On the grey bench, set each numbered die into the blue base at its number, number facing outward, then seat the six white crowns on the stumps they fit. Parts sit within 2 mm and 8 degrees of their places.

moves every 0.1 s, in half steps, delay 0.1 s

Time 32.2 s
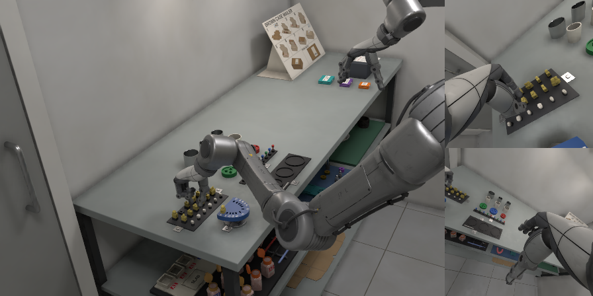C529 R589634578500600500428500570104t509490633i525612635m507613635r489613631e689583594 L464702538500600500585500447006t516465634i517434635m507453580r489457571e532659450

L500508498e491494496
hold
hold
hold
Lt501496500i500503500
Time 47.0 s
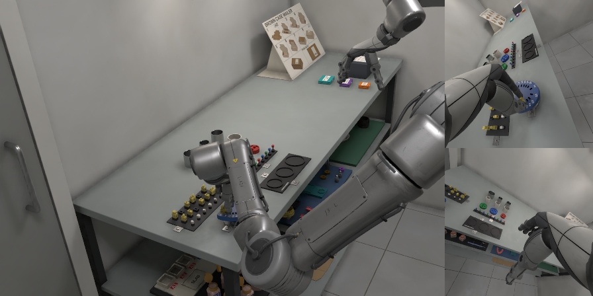C529 R589633578500600500428500570104t509490633i525612635m507613635r489613631e689583594 L490693519500600500479500402003t516463634i517438636m507452570r489455562e513652414

L500500498506500499500
L498500500509500498500
L498502498507500497500
L498504498
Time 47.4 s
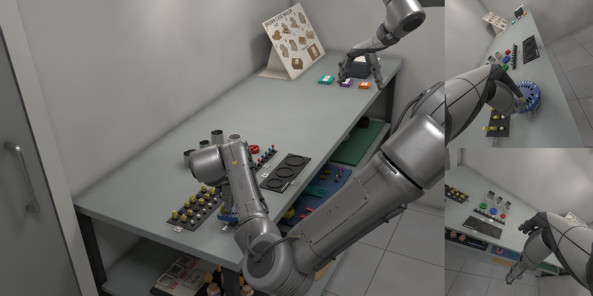C529 R589634578500600500428500570104t509490633i525612635m507613635r489613631e689583594 L490693520501600504479504402003t516463634i517438636m507452570r489455562e514653413

L500506498
L500506498
L502506498
L502506498
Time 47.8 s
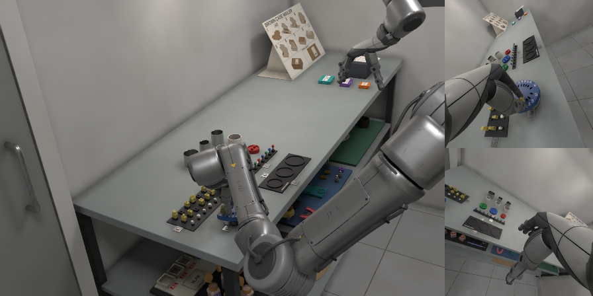C529 R589634578500600500428500570104t509490633i525612635m507613635r489613631e689583594 L489695520501600504479504402003t516463634i517438636m507452570r489455562e514653413

L500504498
hold
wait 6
Lt500496499i501504499
Lt500499500i500501500
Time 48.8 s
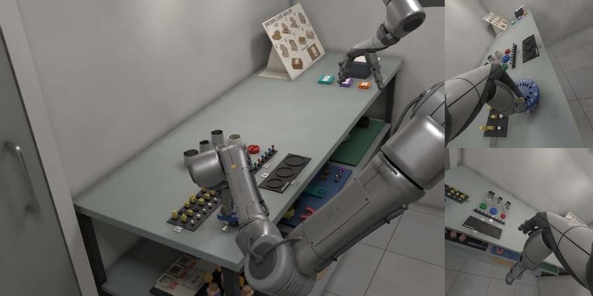C529 R589634578500600500428500570104t509490633i525612635m507613635r489613631e689583594 L489695520501600504479504402003t516463634i517438636m507452570r489455562e515653413

Lt500501500i500499500
hold
Lt500501500i500499500
Lt500501500i500499500
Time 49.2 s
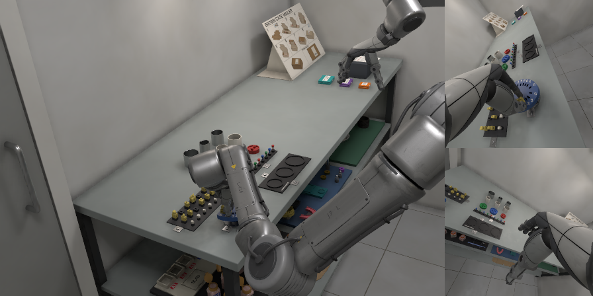C529 R589634578500600500428500570104t509490633i525612635m507613635r489613631e689583594 L489695520501600504479504402005t516465635i517436636m507452570r489455562e515653413

Lt499505500i499495500
Li499494499m500500502r500501504
Lt499502499i499496499m500503505r500501506
Lt500499500m500502505r500501506
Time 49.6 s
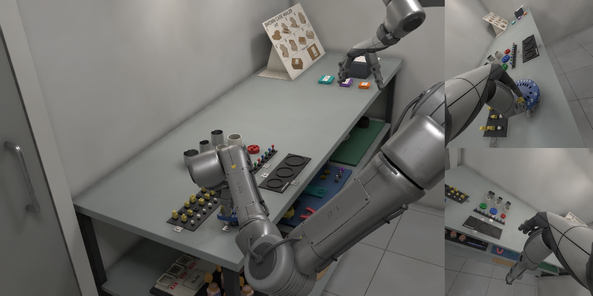C529 R589634578500600500428500570104t509490633i525612635m507613635r489613631e689583594 L489695520501600504479504402011t515469635i516431636m507452571r489456565e515653413

L502492498m500500503r500501504
L502480498t500499500m500500502r500501503
L497468504500494500500i500501500m500500502r500500502
L491466514500480500500m499500502
